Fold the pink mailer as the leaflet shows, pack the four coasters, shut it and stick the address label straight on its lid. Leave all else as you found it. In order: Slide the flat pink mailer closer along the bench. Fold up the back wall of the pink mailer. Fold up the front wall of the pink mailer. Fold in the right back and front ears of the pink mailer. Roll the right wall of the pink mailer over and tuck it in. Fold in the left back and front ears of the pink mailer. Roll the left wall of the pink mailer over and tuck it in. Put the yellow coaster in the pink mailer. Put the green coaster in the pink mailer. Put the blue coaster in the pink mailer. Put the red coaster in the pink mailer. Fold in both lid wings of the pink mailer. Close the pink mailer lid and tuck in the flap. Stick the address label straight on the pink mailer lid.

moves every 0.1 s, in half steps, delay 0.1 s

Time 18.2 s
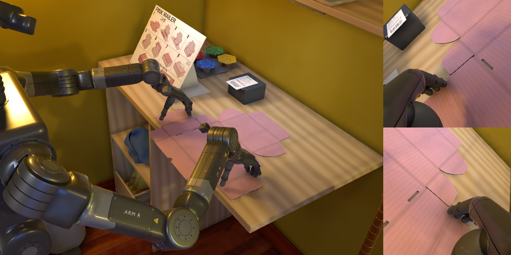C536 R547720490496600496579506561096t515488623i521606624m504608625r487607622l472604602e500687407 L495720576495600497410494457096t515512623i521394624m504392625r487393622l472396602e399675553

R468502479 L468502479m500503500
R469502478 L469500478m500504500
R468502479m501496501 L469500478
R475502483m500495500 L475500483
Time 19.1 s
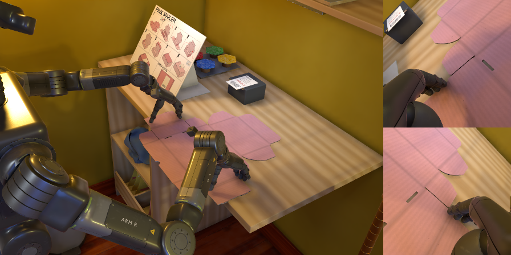C536 R538720486495600496579506561096t515488623i521606624m504605625r487607622l472604602e498691400 L486720571495600497410494457096t515512623i521394624m504394625r487393622l472396602e388677556

R493502493 L488500489500498503500m501502501
R493502493499498501500 L484500488
Rm501498501
hold
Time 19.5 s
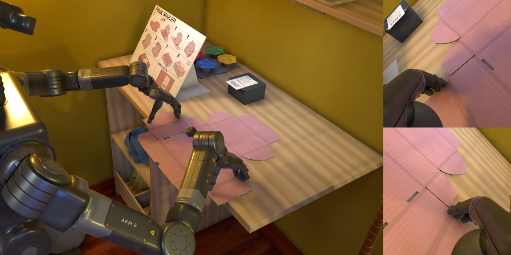C536 R537720485496600495579506562096t515488623i521606624m504607625r487607622l472604602e497692399 L485720570494600498410494456096t515512623i521394624m504393625r487393622l472396602e387677556

hold
R523460499500498503500t500502501i500498501m501498501r500497500l500498501 L516466503499508501500m500503501
R544424499502496504500t500508501i500492501m500499500r500492500l500494503 L530436503499516499500
R555412501509500508500t500512501i500489501r500488500l500492504 L526428480501524493500m500501500
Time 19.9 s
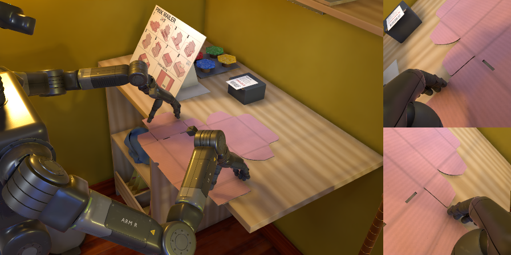C536 R539717485495600495578507562096t515489623i521604625m505606626r488605622l472603603e498691400 L486717570493600497409493459096t515512623i521394624m505395626r487393622l472396602e387677556

R543440500516508512500t500513501i500487500r500488500 L507454447501530487500m499498499
R527466500524516518500i500489500r500488500l501495502 L488476420502532483500
R517478499528522520500i500495500r500495500l501493503 L481486410502532480500
R513486498530524524500t500503498i500495500r500495500l500491503 L477492405502532480500
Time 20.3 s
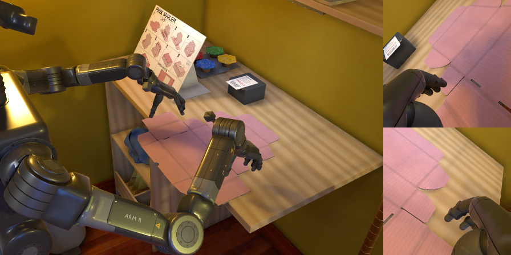C536 R547706486486599507581507558079t515504626i521588625m504606625r488589622l472595607e502685402 L487709560502600499403501476096t515512623i521394624m504394625r487393622l472396602e386675557

R514488499530524524500t500499500i500498500m500497500r500502500l500498501 L479494403502532480500
R516490501530524524500t500514500i500490500m500492501r500501500l500501500 L480494405503532481500
R514490502531524522500t500504500i500499500m500495500r500497500l500498500 L480494405503532481500
R513490501531524522500t500501499m500492500 L479496406500532482500
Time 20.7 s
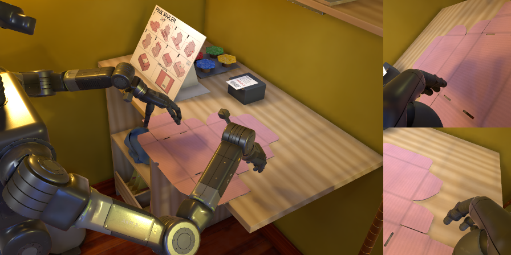C536 R549704487474592529588510547066t515510625i521581626m504601626r488589622l472591609e500687401 L484708543514599499401514497096t515512623i521394624m504394625r487393622l472396602e378679557

R513490501531522522500t500497500m500489500 L479494412500530482500
R513490501530522524500t500499500i500501500m500488500 L485496439501520487500
R511492502530524524500t500504500i500498500m500499500
R511492502530524524500t501521498i500489500m500499500
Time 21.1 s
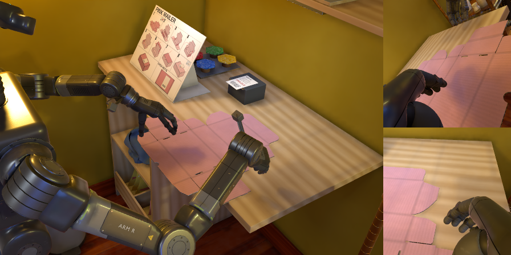C536 R551702488467580550592516536063t515509625i521584625m504589625r488585622l472587609e498691400 L481707529524597497404524513096t515512623i521394624m504394625r487393622l472396602e373681555

R511494502531524522500t500499500i500501500m500497500
R513492503531524522500t500494500i500504500
R510494504531522522500m500495500
R510494504530522524500
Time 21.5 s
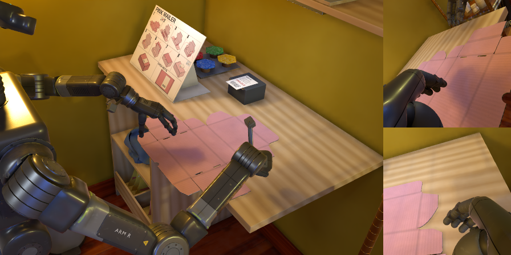C536 R554700490465563570594524525059t515512625i521584626m504587625r488585622l472587609e494695400 L481708528524597497404524514096t515512623i521394624m504394625r487393622l472396602e372681555

R511498502530524524500
R512496505530524524500
R509500505530524524500
R509500505531524522500
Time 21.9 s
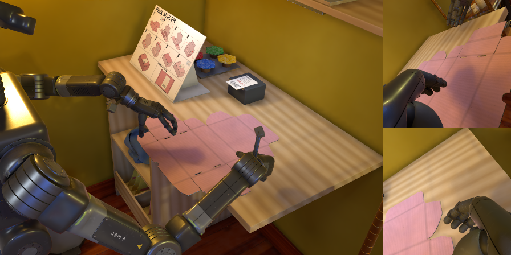C536 R557699492470540587592536516060t515510624i521584626m504584625r488585622l472587609e489700402 L481708528524597497404524514096t515512623i521394624m504394625r487393622l472396602e373681555

R510502506530522524500
R527502518524516524500
R543508533517506523500e529468528
R555516541510498519500e551444530
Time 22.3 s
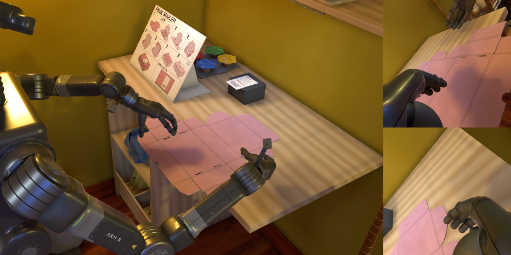C536 R560699495475522594588546512060t515510624i521584626m504584625r488585622l472587609e486702405 L481708528524597497404524514096t515512623i521394624m504394625r487393622l472396602e373681555

R559528539502494515500e556430536
R556532536499492513500
R540524530499494510500
R519512517
